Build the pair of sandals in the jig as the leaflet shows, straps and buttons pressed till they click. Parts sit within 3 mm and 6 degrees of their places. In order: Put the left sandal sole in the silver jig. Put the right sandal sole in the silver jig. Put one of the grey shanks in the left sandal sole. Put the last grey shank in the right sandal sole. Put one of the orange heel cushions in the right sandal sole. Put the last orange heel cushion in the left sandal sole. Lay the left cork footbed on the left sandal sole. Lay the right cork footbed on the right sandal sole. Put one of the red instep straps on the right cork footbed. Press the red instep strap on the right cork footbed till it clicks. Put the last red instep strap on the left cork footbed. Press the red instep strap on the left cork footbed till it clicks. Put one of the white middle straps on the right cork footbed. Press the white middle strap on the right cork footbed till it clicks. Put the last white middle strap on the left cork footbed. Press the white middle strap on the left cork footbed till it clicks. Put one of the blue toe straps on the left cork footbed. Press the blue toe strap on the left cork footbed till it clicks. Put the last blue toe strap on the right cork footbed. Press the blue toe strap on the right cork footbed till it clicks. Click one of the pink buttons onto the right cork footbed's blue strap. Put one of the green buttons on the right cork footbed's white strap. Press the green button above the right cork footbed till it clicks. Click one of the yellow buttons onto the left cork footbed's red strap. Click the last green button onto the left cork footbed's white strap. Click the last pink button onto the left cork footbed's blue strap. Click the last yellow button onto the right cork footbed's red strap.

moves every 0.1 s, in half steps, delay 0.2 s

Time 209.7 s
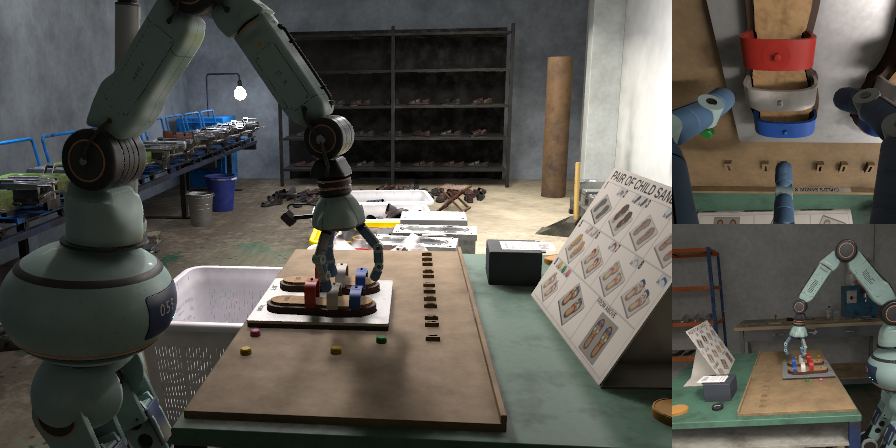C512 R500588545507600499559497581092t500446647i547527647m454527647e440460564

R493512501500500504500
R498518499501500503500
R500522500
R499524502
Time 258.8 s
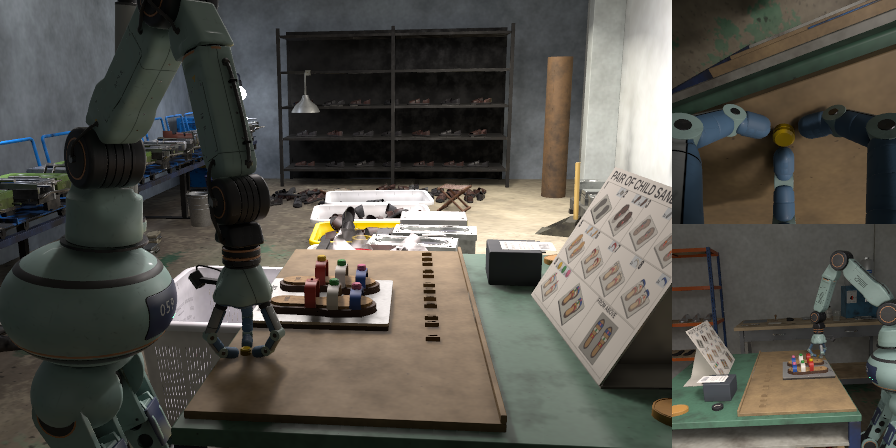C512 R461608504500600500583500555026t500479632i518511632m482510632e436468536

Rt500501500i499499500m501499500
Rt500501499i498498498m502499498
Rt500502497i495497496m506497496
Rt500504497i493495495m507496495
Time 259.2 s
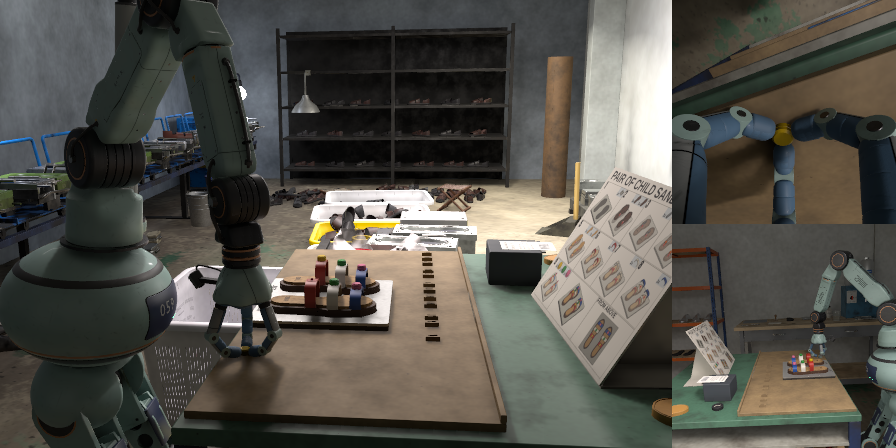C512 R461608504500600500583500555015t500483633i513508633m487507633e436468536

Ri493496496
hold
Rm505497497
hold
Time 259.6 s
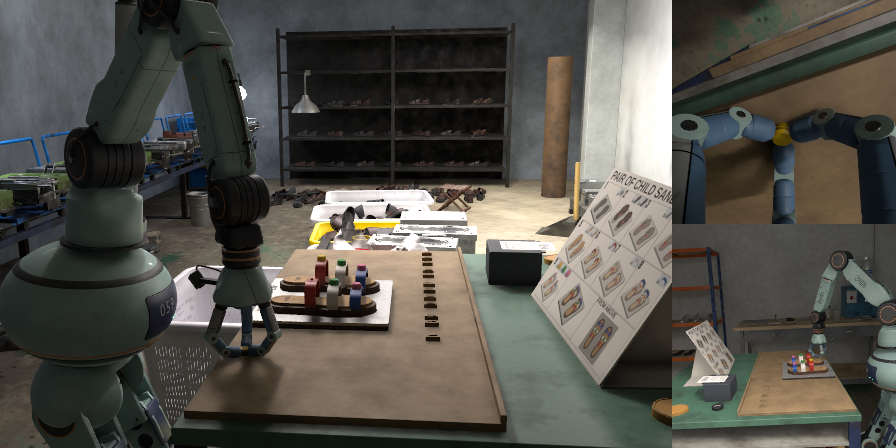C512 R461608504500600500583500555013t500483631i512507632m489506631e436468536

hold
R500484500
R500464500
R500438500
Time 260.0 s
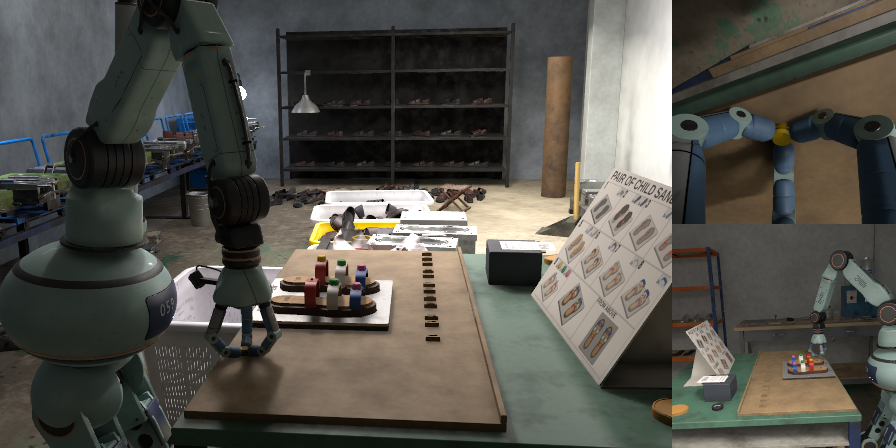C512 R461608504500600500583500555013t500483632i512507632m489506631e436468536

R500420500
R501418503
R504430506
R515456523500502500500
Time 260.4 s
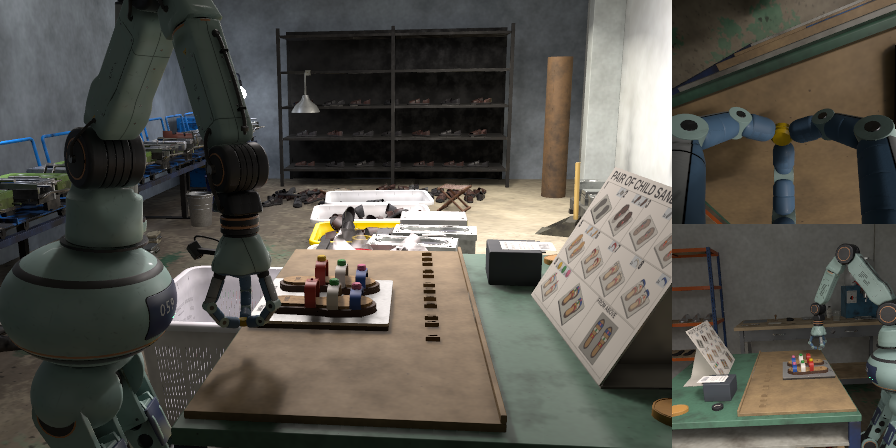C512 R461593504500600500583500555013t500483632i512507632m489506631e430461542

R527480544500506500500
R545494573502510501500
R557500592502510501500
R563502604500512500500
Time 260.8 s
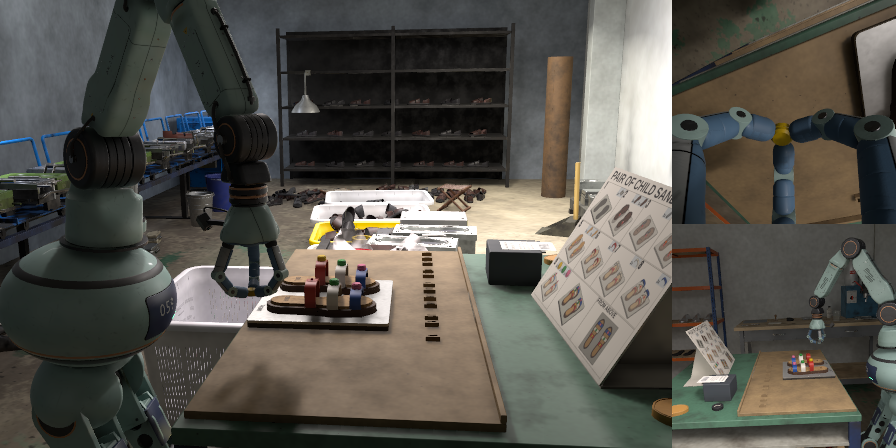C512 R465585511500600499585500553013t500483632i512507632m489506631e425455550

R564500605501512498500
R560500601503512499500
R554502589503510499500
R541510567503508499500
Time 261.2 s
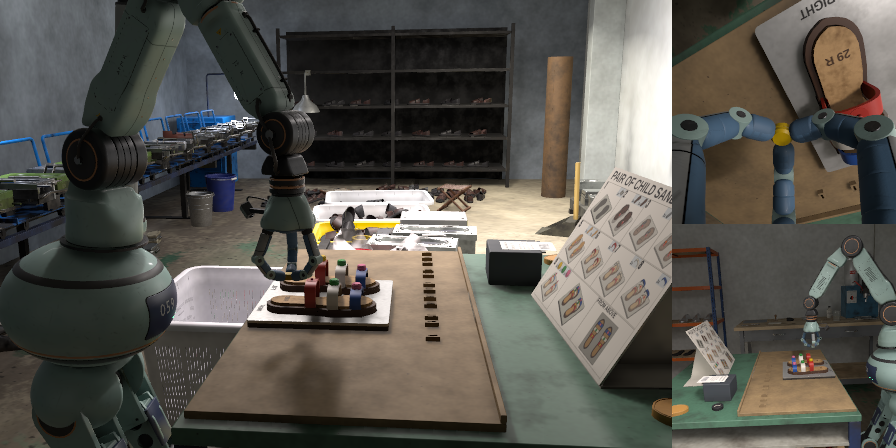C512 R479585533500600499589500545013t500483632i512507632m489506631e430455559

R525516541
R511514519
hold
hold
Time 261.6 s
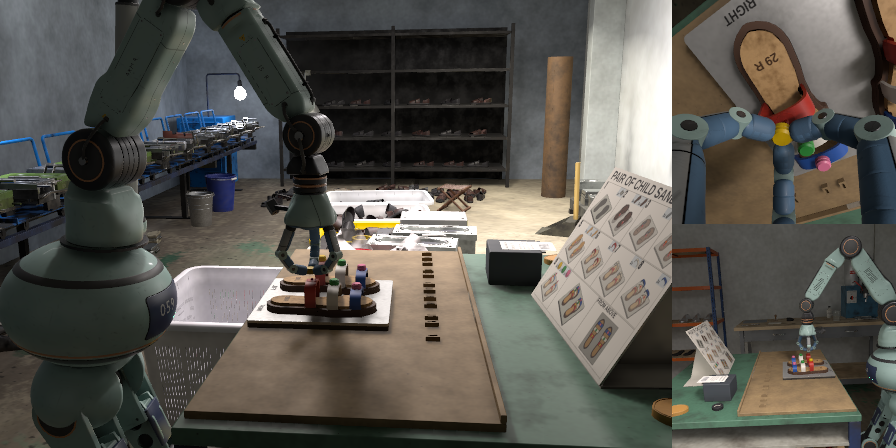C512 R487587546500600500591500541013t500483632i512507632m489506631e435456564

hold
R500504500
R500508500
R500508500i495496496m504496497
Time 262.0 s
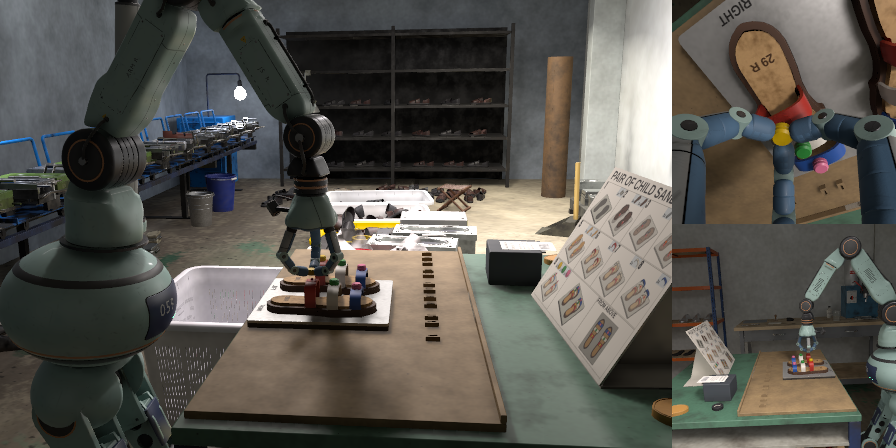C512 R487588546500600500591500541013t500483632i512507632m489506631e435457564

R500504500
R500504500
R500506500
hold
